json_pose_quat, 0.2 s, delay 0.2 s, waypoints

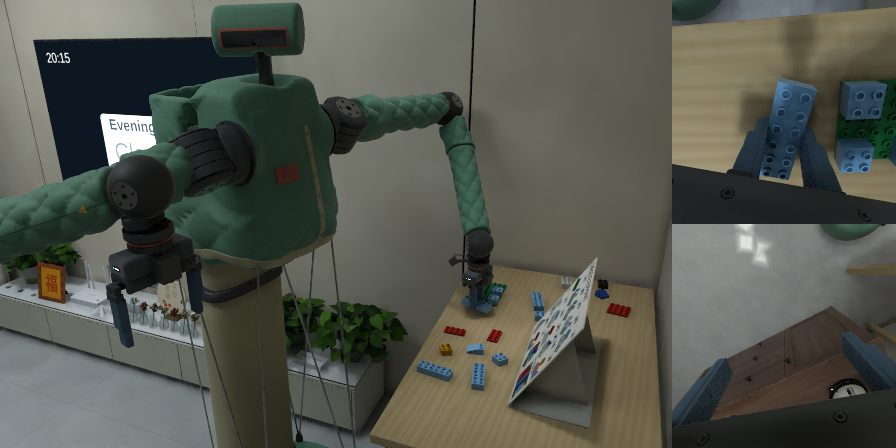R 441 -594 538, 0 0 -100, 0 100 0, 110. L 362 570 36, 0 0 -100, 4 100 0, 30. Base. Camera 1145 -990 970, -62 70 -35, 76 65 -4
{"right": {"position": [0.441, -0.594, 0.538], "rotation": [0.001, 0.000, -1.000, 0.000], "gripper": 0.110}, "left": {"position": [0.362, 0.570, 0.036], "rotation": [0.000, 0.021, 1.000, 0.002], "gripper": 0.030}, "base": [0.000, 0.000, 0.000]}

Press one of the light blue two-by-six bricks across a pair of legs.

{"right": {"position": [0.440, -0.595, 0.538], "rotation": [0.001, -0.001, -1.000, 0.000]}, "left": {"position": [0.353, 0.630, 0.079], "rotation": [0.001, -0.101, 0.995, 0.002], "gripper": 0.000}, "base": [0.000, 0.000, -0.001]}
